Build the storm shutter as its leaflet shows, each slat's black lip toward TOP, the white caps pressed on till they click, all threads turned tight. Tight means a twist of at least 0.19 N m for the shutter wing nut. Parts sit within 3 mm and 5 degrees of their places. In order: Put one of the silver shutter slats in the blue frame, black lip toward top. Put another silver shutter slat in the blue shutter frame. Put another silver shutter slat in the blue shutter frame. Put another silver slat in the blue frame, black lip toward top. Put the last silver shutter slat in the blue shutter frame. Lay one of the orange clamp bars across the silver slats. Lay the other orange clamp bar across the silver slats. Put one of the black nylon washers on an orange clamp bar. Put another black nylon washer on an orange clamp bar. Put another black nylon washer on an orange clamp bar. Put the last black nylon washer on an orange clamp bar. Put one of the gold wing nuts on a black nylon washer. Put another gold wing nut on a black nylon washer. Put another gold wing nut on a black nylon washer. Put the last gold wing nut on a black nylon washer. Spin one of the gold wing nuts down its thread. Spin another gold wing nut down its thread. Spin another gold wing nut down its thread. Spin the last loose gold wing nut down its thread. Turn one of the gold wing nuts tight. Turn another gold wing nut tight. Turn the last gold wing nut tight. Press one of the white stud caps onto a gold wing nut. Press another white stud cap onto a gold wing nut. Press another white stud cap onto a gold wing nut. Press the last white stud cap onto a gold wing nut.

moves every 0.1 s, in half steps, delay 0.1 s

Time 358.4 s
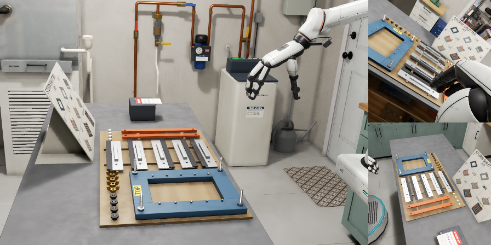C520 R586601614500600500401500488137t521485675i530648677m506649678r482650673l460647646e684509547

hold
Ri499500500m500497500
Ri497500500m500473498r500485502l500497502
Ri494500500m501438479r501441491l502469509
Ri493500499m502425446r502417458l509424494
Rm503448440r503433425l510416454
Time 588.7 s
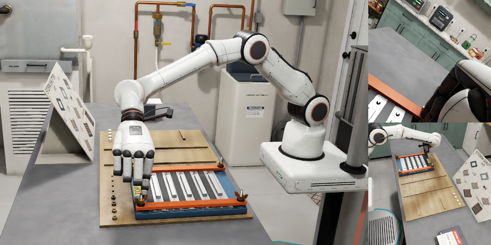C520 R482645504504597476517476404000t530562614i525565676m509562606r486557594l469555585e559555591

R509498467
R496498467
R483498473
R472498482i499503501
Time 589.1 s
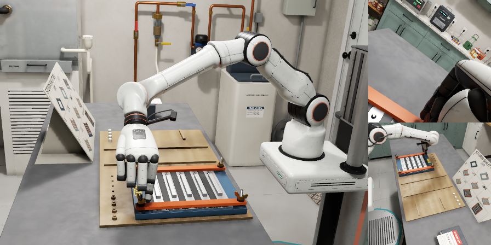C520 R483645498505597477517476404000t530562614i525564675m509562606r486557594l469555585e558557588

R466498495
R466498509i499504501
R473496522i499504501
R480496528i499504501
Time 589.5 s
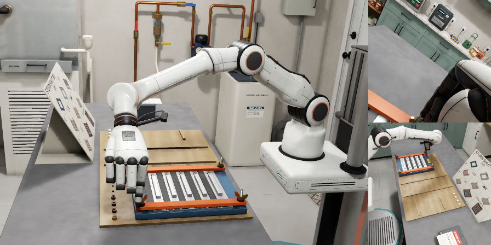C520 R476645496505597477517476404000t530562614i525566676m509562606r486557594l469555585e553565587

R489498521i499505502
hold
Ri499505502
Ri500501500
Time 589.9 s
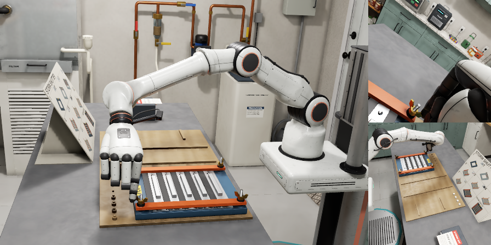C520 R474646499505597476517476405000t530562614i524569677m509562606r486557594l469555585e552566588

R503496505i500499500
R505496519i500498500
R512498532
R522498531
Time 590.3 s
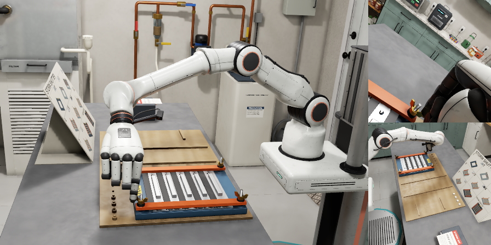C520 R474645502504597476517476404000t530563614i524571678m509562606r486557594l469555585e553563590

R529498522i500498499
R535498509i500499500
R537500497
R533498482
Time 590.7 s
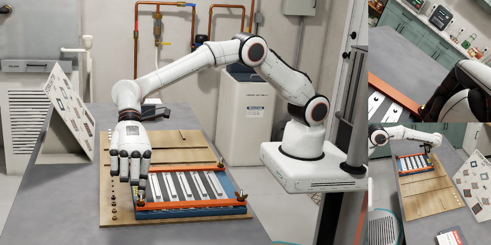C520 R480645505504597476517475405000t530562614i525566676m509562606r486557594l469555585e558556591

R522498473
R509498467
R496498467i500501501
R481498475
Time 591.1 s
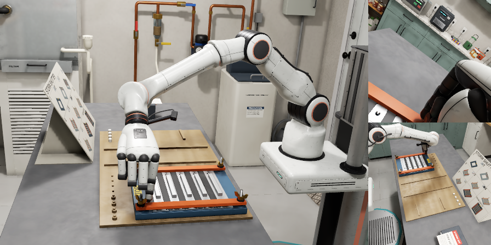C520 R484646499505597477517476404000t530563614i525566676m509562606r486557594l469555585e558558588

R472496482i500502501
R468498496i499503501
R469498508i499503501
R473498522
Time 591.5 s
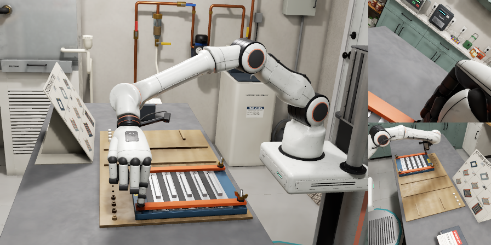C520 R478646495505597477517476404000t530563614i524569677m509562606r486557594l469555585e553565586

R479496531
R493498535i500499500
R507498535i500498499
R522498531
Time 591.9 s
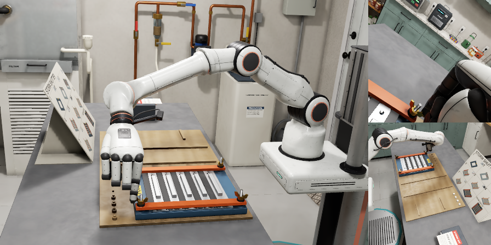C520 R474646501505597476517476405000t530563614i524571678m509562606r486557594l469555585e552565588

R531498524
R535498509i500501501
R537498495
R533498482i500501501
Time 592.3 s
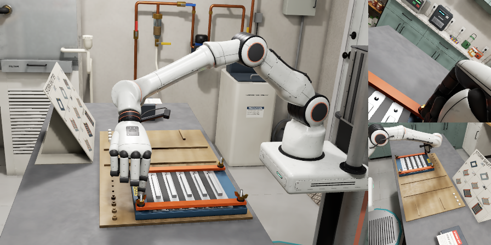C520 R479646505504597476517475405000t530563614i524569677m509562606r486557594l469555585e557558591

R524498473i500501500
R511498467i500497499
R494498467i500499500
R482498473
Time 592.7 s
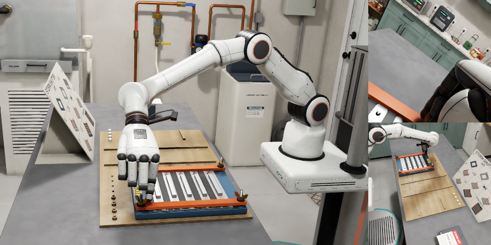C520 R484646500504597476517476404000t530562614i525565676m509562606r486557594l469555585e559556589

R472498482i499503501
R466498495
R466496509i499502501
R473496522
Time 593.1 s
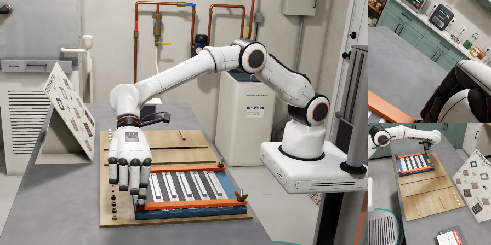C520 R478646495505597477517476404000t530563614i524568677m509562606r486557594l469555585e554563586

R482498530
R495498536
R507498537i500501500
R520498531
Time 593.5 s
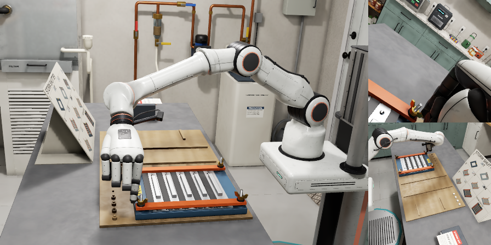C520 R474646501505597476517476405000t530563614i524568677m509562606r486557594l469555585e552565588

R531498522
R537498509i499504501
R537498497i499504501
R531498482
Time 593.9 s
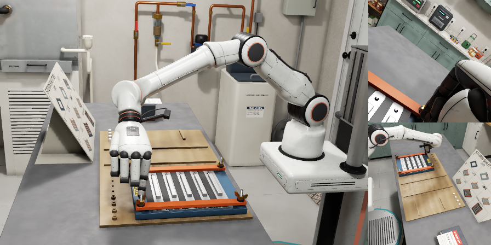C520 R480646505504597476517475405000t530562614i525566676m509562606r486557594l469555585e558556591

R522498475i499505502
R515498482
Ri499506502
Ri498507502
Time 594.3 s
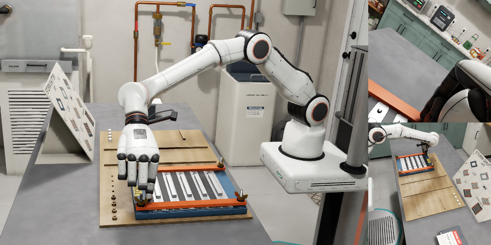C520 R484646501504597477517476404000t530562614i525563675m509562606r486557594l469555585e559555590

Ri498508503
hold
Ri498510503
R502498500i498508503
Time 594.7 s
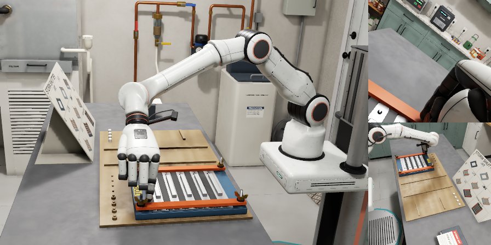C520 R484646501504597476517476404000t530563614i525563675m509562606r486557594l469555585e559555590

R501498508
R498498516i498508503
R498490514i498508503
R499482506i499507502
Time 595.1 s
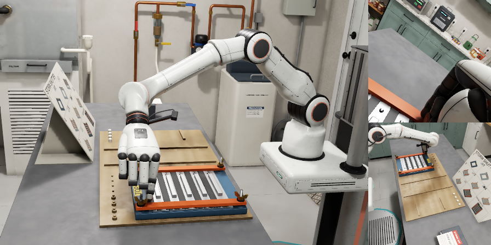C520 R484646503505597476517476404000t530563614i524570678m509562606r486557594l469555585e559555591

R502472498
R503470492i499505501
R503474490
R503486492i501495499
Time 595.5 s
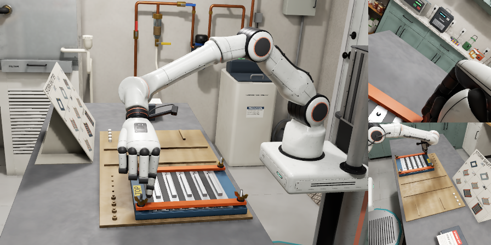C520 R484641502505597476517476405000t530563614i523575679m509562606r486557594l469555585e560554591

R503492496i501495499
R500496500
Ri500496499
hold
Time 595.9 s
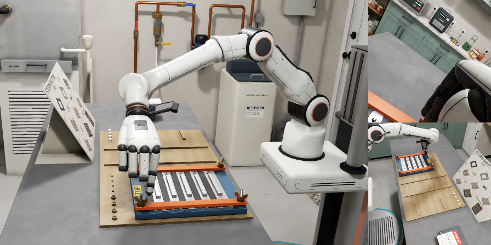C520 R484640501505597476517476404000t530563614i524571678m509562606r486557594l469555585e560554590

hold
Rt499501511i498512503
Rt497489541i497537506
Rt494455560i495564503
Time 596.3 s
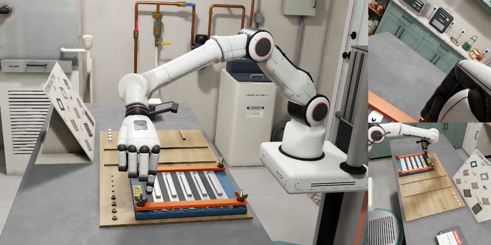C520 R484640501505597476517476404000t530563617i524570677m509562606r486557594l469555585e560554590

Rt493430545i499563497l501501500
Rt495440517
Rt498466500i501523495
Rt499487498
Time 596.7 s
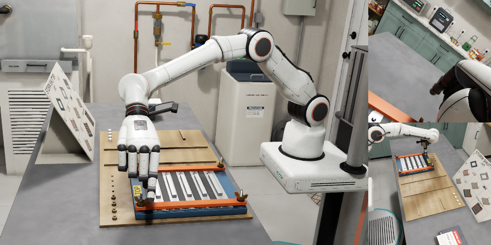C520 R484640501505597476517476404085t522493677i522636680m509562606r486557594l469556585e560554590

Rt500495499
hold
R501498504t500506501i500496501
R501496510500504500500t500511501i500490501
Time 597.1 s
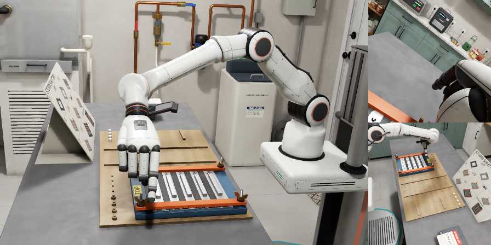C520 R484640501505597476517476404099t522485675i521647677m509562606r486557594l469556585e560554590

R498494518502510500500t500512501i500488501
R496492530504518501500t500512500i500490499
R492492541504524501500t500511500i500490500
R491490547506526501500t500511500i500489500
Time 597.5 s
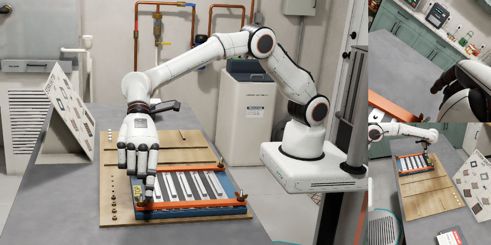C520 R483639506502598478507478403074t522502677i522631678m509562606r486557594l469556585e564548594

R491490547506526501500t500511500i500488500
R489490547506528501500t500511500i500490500
R489492549508528501500t500510500i500489494
R489494547508528501500t500509496i500488487
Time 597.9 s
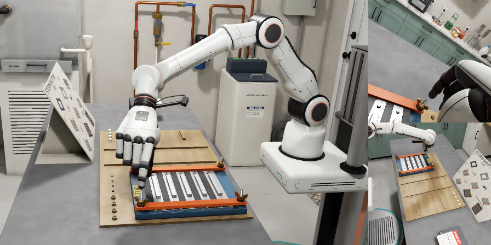C520 R480637516498598482486482403052t522516677i522616678m509562606r486557594l469556585e571541599

R489494547506528499500t500509489i502488480
R489496549506528499500t501510482i502490485
R489496549508528499500t500505488i502490493
R489498547508528499500t500503490i501490499
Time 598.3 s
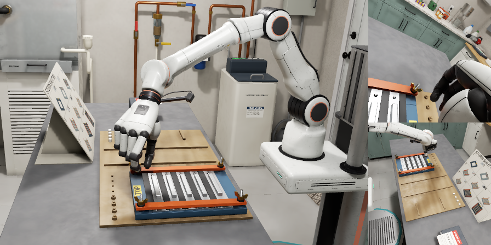C520 R477637525496599486468486406032t523528665i523600658m509562606r486557594l469556585e575538602

R487500547508528499500t501507494i500495500
R487502549506528499500t502511496i501495500
R487504549506528497500t501510499
R487506547506528497500t501506500
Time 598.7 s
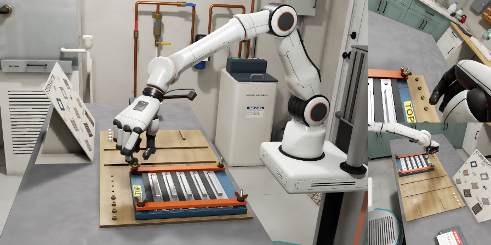C520 R474637537496600492446491417017t524538655i525591657m509562605r486557594l469556585e581534605

R488510545506528497500t501502500
R487510547506526497500t500501500
R487510547506526497500t500502500
R488510543506526499500t500500499i500497499r500500499l501500499
